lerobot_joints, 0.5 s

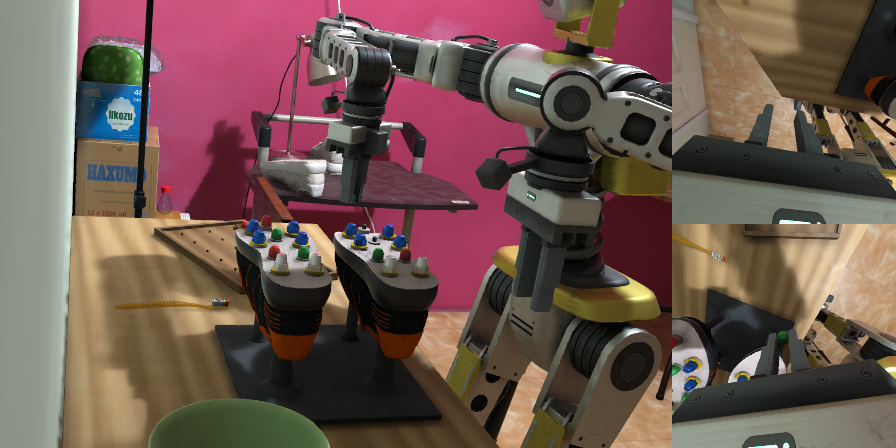R joints 94 55 -94 136 -89 88 -37, 301 -173 1003, 1 0 -100, -88 -48 -1, 14. L joints 46 83 -34 123 -87 103 30, 330 359 1047, 0 0 -100, -14 -99 0, 30. Torso joints 458. Base. Camera 892 1043 1350, -41 -87 -28, -91 39 12
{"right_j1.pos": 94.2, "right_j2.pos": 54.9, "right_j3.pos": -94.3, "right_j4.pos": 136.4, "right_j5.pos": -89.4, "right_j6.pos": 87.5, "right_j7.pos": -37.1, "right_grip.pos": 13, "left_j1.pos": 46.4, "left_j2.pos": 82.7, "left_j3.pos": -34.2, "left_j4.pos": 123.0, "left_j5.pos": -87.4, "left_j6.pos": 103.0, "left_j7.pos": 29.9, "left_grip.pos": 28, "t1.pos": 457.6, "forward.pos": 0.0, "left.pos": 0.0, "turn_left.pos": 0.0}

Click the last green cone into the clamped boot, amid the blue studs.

{"right_j1.pos": 97.2, "right_j2.pos": 29.4, "right_j3.pos": -89.7, "right_j4.pos": 123.0, "right_j5.pos": -82.6, "right_j6.pos": 89.5, "right_j7.pos": -65.3, "right_grip.pos": 0, "left_j1.pos": 46.5, "left_j2.pos": 82.7, "left_j3.pos": -34.1, "left_j4.pos": 123.0, "left_j5.pos": -87.2, "left_j6.pos": 103.2, "left_j7.pos": 30.0, "left_grip.pos": 28, "t1.pos": 456.6, "forward.pos": -0.1, "left.pos": 0.0, "turn_left.pos": 0.0}
